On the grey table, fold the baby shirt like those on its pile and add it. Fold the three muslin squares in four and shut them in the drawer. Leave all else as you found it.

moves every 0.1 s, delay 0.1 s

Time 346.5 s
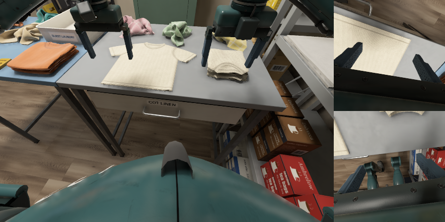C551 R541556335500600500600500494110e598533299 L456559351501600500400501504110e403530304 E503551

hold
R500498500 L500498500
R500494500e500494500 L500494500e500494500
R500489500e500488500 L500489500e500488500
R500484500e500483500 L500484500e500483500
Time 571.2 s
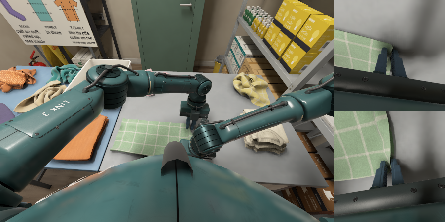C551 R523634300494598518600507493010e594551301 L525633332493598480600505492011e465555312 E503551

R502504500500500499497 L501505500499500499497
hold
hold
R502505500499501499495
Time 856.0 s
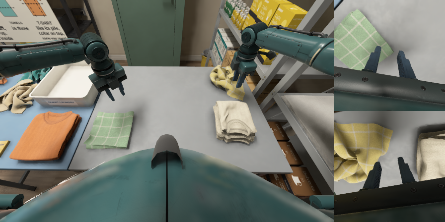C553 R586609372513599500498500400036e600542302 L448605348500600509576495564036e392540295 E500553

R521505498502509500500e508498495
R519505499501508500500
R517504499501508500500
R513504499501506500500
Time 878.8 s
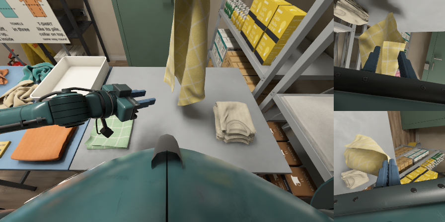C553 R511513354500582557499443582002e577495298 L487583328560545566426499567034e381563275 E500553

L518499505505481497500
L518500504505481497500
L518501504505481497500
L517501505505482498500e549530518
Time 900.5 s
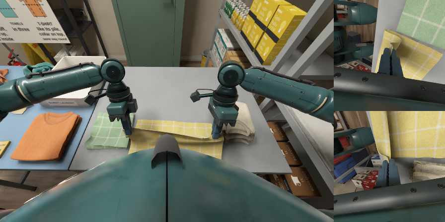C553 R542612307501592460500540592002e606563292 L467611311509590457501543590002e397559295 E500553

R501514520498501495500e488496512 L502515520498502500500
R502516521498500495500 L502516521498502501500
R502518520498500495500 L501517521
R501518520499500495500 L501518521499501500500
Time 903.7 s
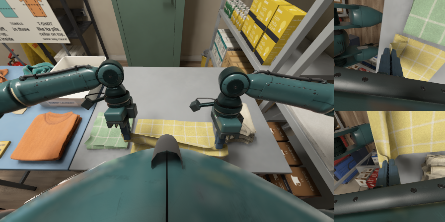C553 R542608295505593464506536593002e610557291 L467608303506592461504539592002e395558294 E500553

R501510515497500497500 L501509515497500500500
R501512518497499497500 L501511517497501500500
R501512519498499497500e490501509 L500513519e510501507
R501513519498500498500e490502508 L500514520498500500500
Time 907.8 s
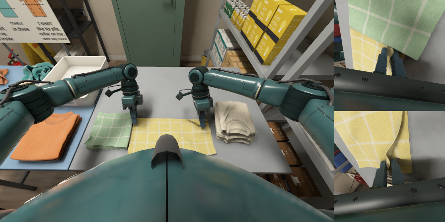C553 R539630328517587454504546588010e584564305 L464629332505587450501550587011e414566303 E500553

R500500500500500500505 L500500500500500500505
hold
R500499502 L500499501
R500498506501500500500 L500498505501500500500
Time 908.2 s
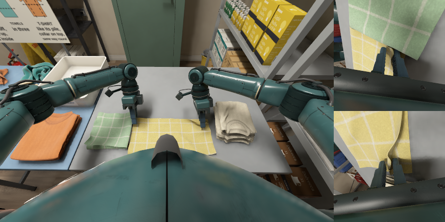C553 R539630328517587454504546588015e584564305 L464629332505587450500550587016e414565303 E500553

R500498511502500501504 L501498510503500500504
R500498518505500501500 L501498515505500501500
R500498522507500502500e496492504 L501497518506500501500e505492505
R499496520508500502500 L502496518508500501500e503491504
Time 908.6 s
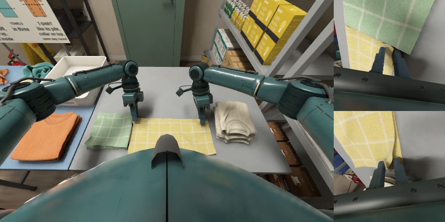C553 R539629335515590459503541591019e583562306 L465628338505590456500544590020e416564305 E500553

R499495515508500502507 L503495515509501501507e500492503
R498490508510504502500 L505490510510504500500
R497483502511508501504 L507484506510507499504
R495476500513511501500 L509477505512509499500
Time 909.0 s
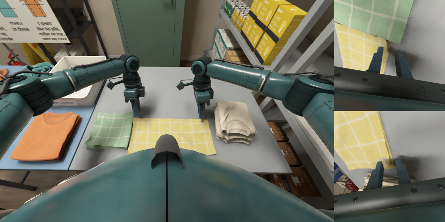C553 R538624339511595472508528596031e587559305 L467624342502595469505531595031e415560305 E500553

R492472499514512501504 L510472504513510499504
R492473499512511501500 L509473503511510499500
R493478500509509501500 L508479503509508499500
R497488500505505500500 L505488502
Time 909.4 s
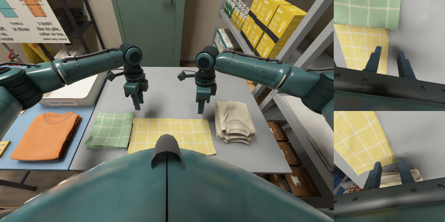C553 R535613339507599488523510597035e593555304 L471613344500599485519515597035e412554306 E500553

hold
R500500500 L500500500500500500500
hold
R500500499500500500504 L500500500500501500504
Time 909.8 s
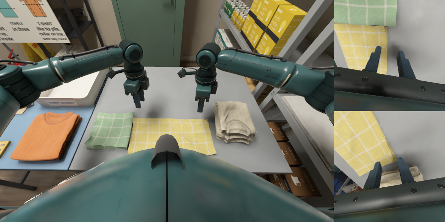C553 R535612339507599490524509597035e594555303 L471612344500599486520513597035e412554306 E500553

R500500495502504500500 L505499500500503500500
R500500491503508501500 L509498499501506500500
R500499487504511502500 L512498499501508499500
R500498485504513502500 L514497500501509499500
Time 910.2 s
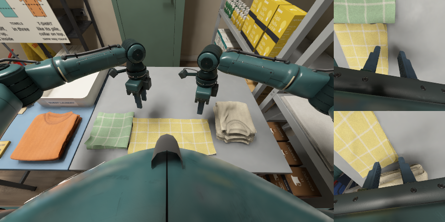C553 R535612336505600493534505594039e597555301 L474611344500599487527512595039e414554307 E500553

R500499483504515502500e514499491 L516497500502510499500
R500499481505516502500 L516496500502511499500
R500498480506517502504 L517496499502512499500
R500498479506517502503 L518496500502513499505
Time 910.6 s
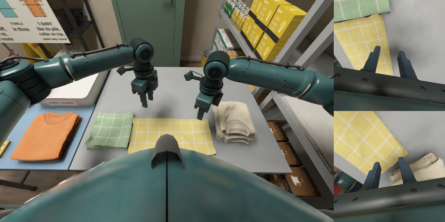C553 R535611328501600501555499584040e603556297 L481610344499599490543509590039e419553309 E500553

R500499479506518502500 L520496499502513499500
R500499480506518502500 L520496499502513499500
R500498480505518502500 L520496499503513499500e514493505
R500498481505517503500 L521496500503514499500
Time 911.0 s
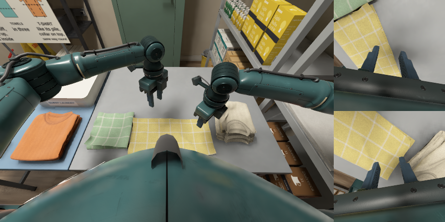C553 R535610318499599511577494563042e608557293 L491608344499600494562505578044e425552311 E500553

R501499481505517502500 L521496500502514499500
R501499483505516502504 L521497499502513499500
R500499486505514502500 L521497499502513499500
R500500488504512501500 L521497499502513499505
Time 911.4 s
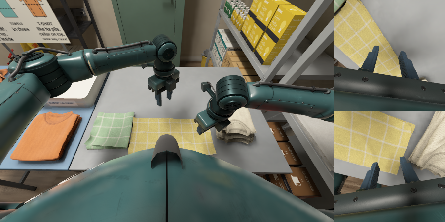C553 R535610312499598518589493546046e610559290 L499607343499600497575503566044e432550312 E500553

R501500490503510501500 L520498499502512499500
R501500492502509502500 L520498498502511499500
R501502493502508503500 L519499498502511499497
R502504494501507503500 L519500498501510500500
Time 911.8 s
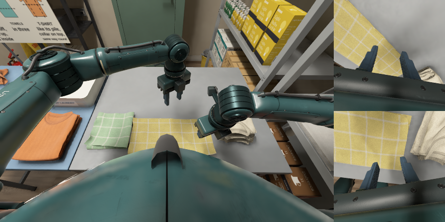C553 R536610308499597522594494532046e611561289 L508606343500600500585500552047e439550313 E500553

R503505495501507503500 L519503497500510500500
R504506495501507502500 L520505496500510501500
R504507495501506502500 L521508495500510501500
R504509495501506503500 L522509494500510501500
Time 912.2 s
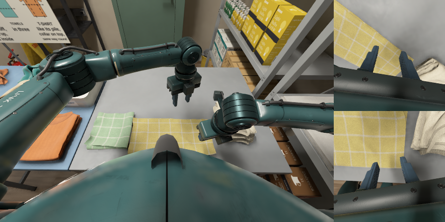C553 R537613306497597524598497522046e613563285 L518608341499600499593501537046e448551313 E500553

R505510496501506503500 L522511494500510501500
R505510496501506502500 L522513494500510501500
R505510497502505502500 L521514493500509501500
R505511497501505502500 L521514493501509500500
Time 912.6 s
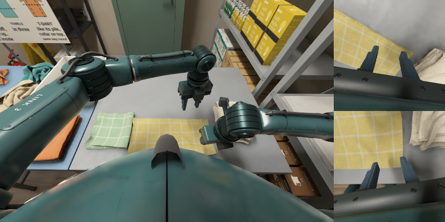C553 R539617304496596526599500514046e616564281 L526613338497600499597503525046e458553311 E500553

R505510497501505502500e506500492 L521514493501509500500
R505510497501504502500 L520515493500509501500
R505509498501504502500 L519514493500508501500
R505510498501504502500 L518513494500507500500
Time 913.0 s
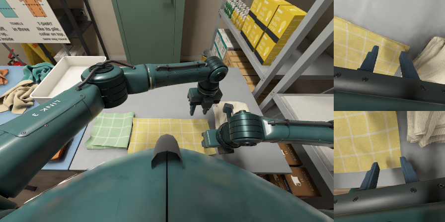C553 R542622303495596528600503507046e618565277 L535620335496600500599504511046e467556308 E500553

R504509497501504501500 L516512494500506500500
R503507498500503501500 L514511495500506501500
R503506498500503501500 L513509496500506500500
R503505499 L511507497500504500500
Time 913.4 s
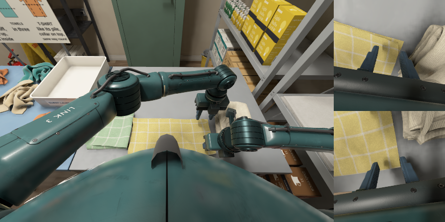C553 R543625302495596529600504502046e619566274 L541624333495600500600505503046e475558304 E500553

R501503499501501501500 L505504498501502500500
hold
L500500500500500500500
hold
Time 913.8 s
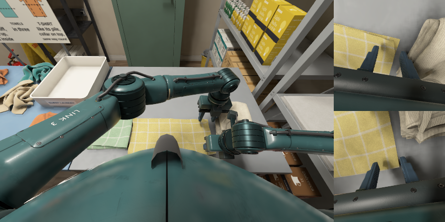C553 R543626302495595530600505501046e620566273 L542625333495600501600505501046e477558303 E500553

L500500500
hold
R500503500 L500503500
R500506500 L500506500
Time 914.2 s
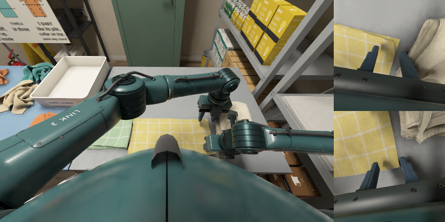C553 R543626302495595530600505502046e620566273 L542626333495600501600505501046e477558303 E500553

R501509501 L500509500
R501511501 L500511500
R501512500 L500511499
R501511500 L500510499
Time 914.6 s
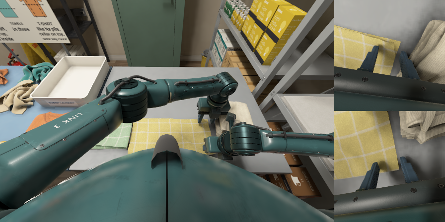C553 R544631302495595530600505502046e620568272 L542630333495600501600505501046e478561302 E500553

R501509500 L500509500e501509496
R501507500 L500508500e501514494
L500505500
hold
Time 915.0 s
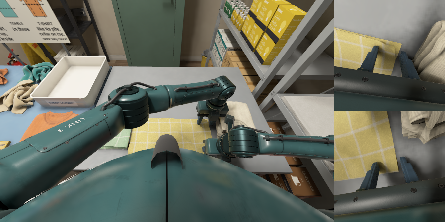C553 R544632302495595530600505502045e620568272 L542633333495600501600505501046e478565300 E500553

R501504500
hold
R501504500499500500495 L500501500500500500495
hold
hold
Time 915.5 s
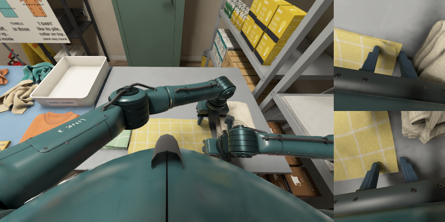C553 R544633302496595530600504502041e620568272 L542633333495600501600505501041e478565300 E500553

hold
R498504500500500502494 L501501500500500500494
hold
hold
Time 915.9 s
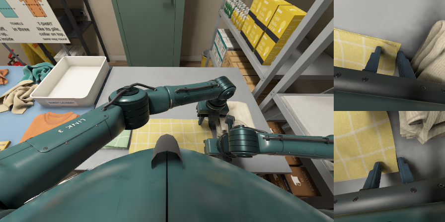C553 R545633302495595530600504502036e620568272 L542633333495600501600505501035e478565300 E500553

R498504500499500501500
R498504500499500501494 L500501501500500500495
hold
hold
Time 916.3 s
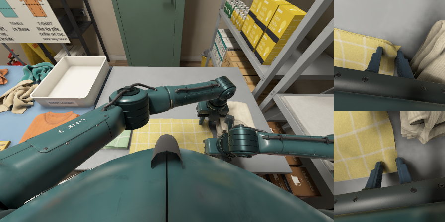C553 R544633302495595530600504502030e620568272 L542633333495600501600505501030e479564300 E500553

hold
R499504500500500501494 L500501501500500499495
hold
hold
hold
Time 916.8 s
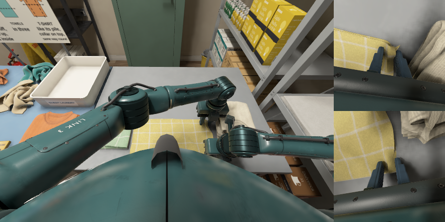C553 R544633302495595530600505502025e620568272 L542633333495600501600505501025e478565300 E500553

R500504500499500500495 L500501500499500500495
hold
hold
hold
R501504500500501500495 L500502500500500500494
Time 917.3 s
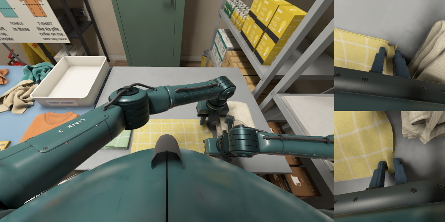C553 R544633302494595529600505502020e620568272 L542633333495600501600505501020e478564300 E500553

hold
hold
hold
R501504500499500499495 L500502501500500500495
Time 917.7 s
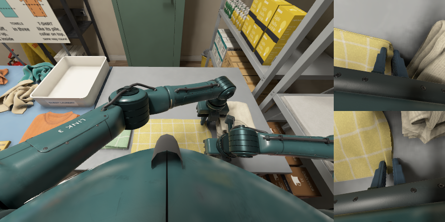C553 R544633302494595530600506501015e620568272 L542633333495600501600505501015e478565300 E500553

hold
R502504500500500499495 L500502500500500500493
hold
hold
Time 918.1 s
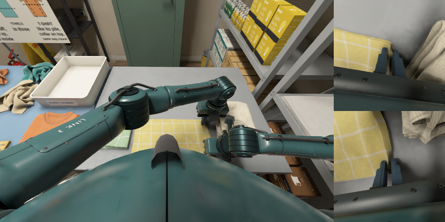C553 R544632302494595530600506502010e620568272 L542633333495600501600505501011e478565300 E500553

R501505500499500499495 L500502501500500500495
R501505500499500499495 L500502501500500500495
hold
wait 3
R502501500 L501499500499500499500
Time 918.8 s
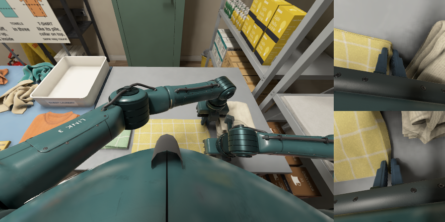C553 R544632302495595530600505502009e620569272 L542633333495600501600505501010e478565300 E500553

R502498500499501498500 L502495500499500498500
R501493500500501497500 L502492501499500497500
R500489500 L501489500
R498487500500500498500 L498487500499500498500
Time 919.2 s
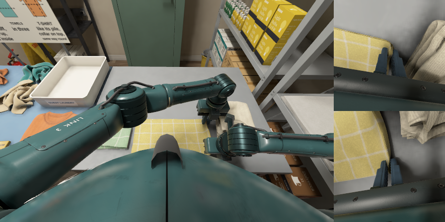C553 R544630302497595530600503501008e619568273 L543630333498600500600502501010e476564301 E500553

R496486500499500497500e493497513 L495486500499500497500
R491484500 L491485500498500497500
R488483500499500498500 L488483500
R486483500499501498500 L487483500499500499500
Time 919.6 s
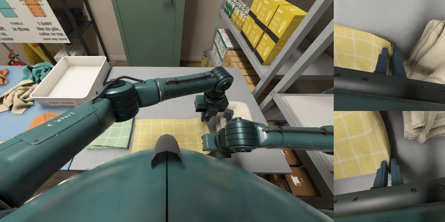C553 R541623302500596528600499501008e615568279 L539623333501600498600499501010e469562305 E500553

R486484500500501498500 L487484500499500498500
R488486500500500498500 L488486500498500498500
R491489500 L490489500
R495494500 L495494500
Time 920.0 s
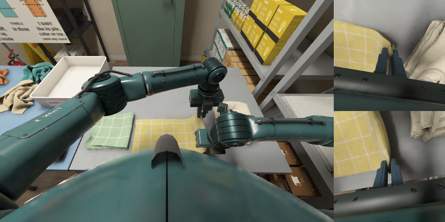C553 R536617302503596528600497500008e609569286 L534617333504600497600496501010e462561308 E500553

L498498500
hold
hold
hold
R491495500499500498500 L492495500499500498500
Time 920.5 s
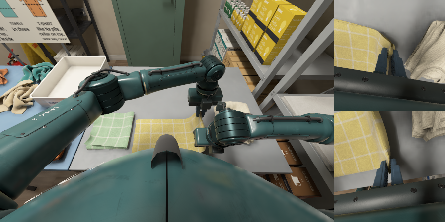C553 R535616302503596528600497500008e608569287 L533616333504600496600496501010e461561308 E500553

R482489499499501496500e473502524 L483489500499500496500
R474484500499501495500e462493534 L474485501498500495500
R471482500499501495500e457484537 L471482500497501495500
R470482499499501494500e453476537 L470482500497501494500
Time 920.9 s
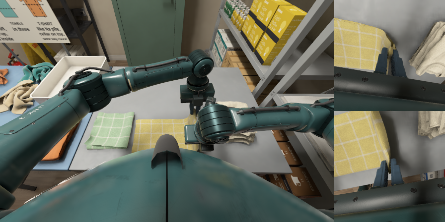C553 R523609302510596526599490499008e593566299 L522609333512599494599488501010e448561310 E500553

R468483499499501494500e451472533 L468483500497500494500
R468487500498500494500e452471526 L468487499497500493500
R469491500498500494500e454471520 L469491499497500493500
R470497500499501495500e455470515 L471497500497500493500
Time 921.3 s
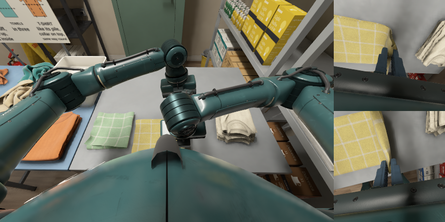C553 R510604302519595524598480499008e573554311 L509604332522597490598478502010e431562309 E500553

R470503499499501495500e458472511 L472503500497500493500
R471507499499501495500e457476506 L472508500497500492500
R471510500499501495500e456478502 L471510500497500492500
R471512500499501495500e458484499 L472513500497500492500
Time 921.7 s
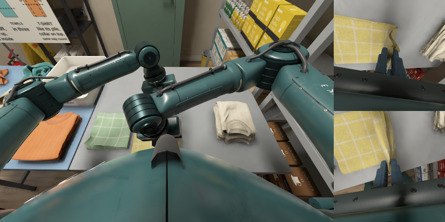C553 R497608301528593523596472497008e554543314 L497607332533593486594467503010e416566303 E500553

R472513500499501495500e461496496 L473514500497500491500
R475514500499500496500 L475515500498499492500
R477515500499500496500 L477514500498499492500
R479516500499500497500 L480516499498500493500
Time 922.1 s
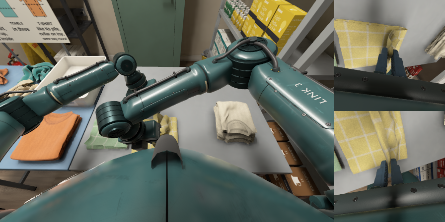C553 R488613301534592521594466497008e538544312 L487613332543589484590457505010e404571295 E500553

R480517499499500497500 L480517500499500493500
R481519500500501497500 L481519500499500493500
R482521500500501497500 L482521501500499493500
R483520499499500497500 L484521500500499494500
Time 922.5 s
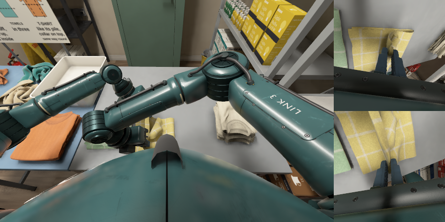C553 R479621301539590520592461496008e528550308 L479621332552584483585448506010e398575288 E500553

R485519499 L485520500499500494500
R488517500500500498500e487514490 L487517500499500495500
R490513500e493523490 L491513500500500496500
R494507500e498520493 L495507500
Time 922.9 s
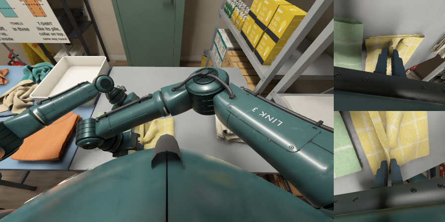C553 R474628301542589519591458497009e522557303 L474628332559579482581442506010e395578283 E500553

hold
hold
L500501500
R500500500500500500507 L500500500500500500506
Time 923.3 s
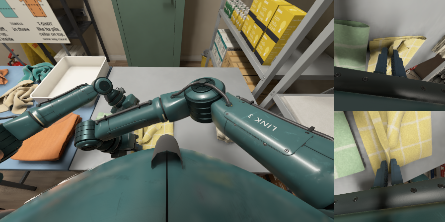C553 R473629301541589519591458496009e522560302 L473629332559579483581441506010e395578282 E500553

hold
R500500500500500499514 L500500500500500500514
R500500500500500499503 L500500500
R500500499500500500500
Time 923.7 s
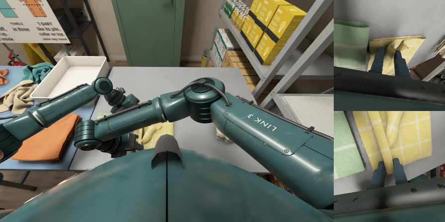C553 R473629301542589519591458497016e521560302 L473629332559579483581441506026e395578282 E500553

R501500500500500500504 L500500500500500500496
L500499500
R500500500
R499500500
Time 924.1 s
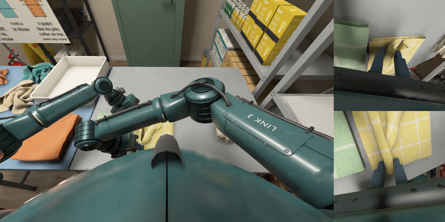C553 R474629301542589519591458497020e522560302 L473629332559579483581441506022e395578282 E500553

R497500500500500502500 L497500500500500501500
R494500500500500503500 L493500500
R489499500500500505500 L489499500500500503500
R485498499500499507500 L486498499500500504500
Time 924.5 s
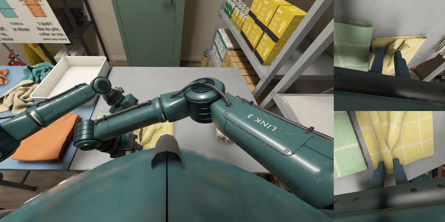C553 R471629301538590519592462497020e521560302 L470628332557580483582443506022e394577282 E500553

R484498500500499509500 L484498499500500505500
R485498500500499510500 L484498500500501506500
R488498500500499510500 L488497501500501506500
R491497500499499509505 L491496501500500507504
